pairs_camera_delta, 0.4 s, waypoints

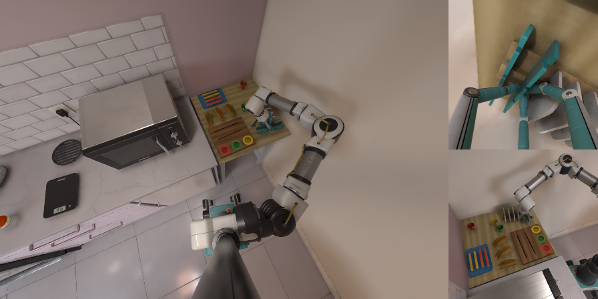R 311 -177 1038, 52 19 83, -26 -89 37, 7, tips 0 -11 200, 7 5 200, -7 5 200. Base. Camera 1814, 0 -38 -92

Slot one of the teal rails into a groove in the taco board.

position x=-1 y=-8 z=-20 grip=-7 thumb thumb_x=+0 thumb_y=+14 thumb_z=-6 index index_x=-17 index_y=-11 index_z=-8 middle middle_x=+16 middle_y=-10 middle_z=-8 | base forward=+0 left=+0 turn_left=+0.0
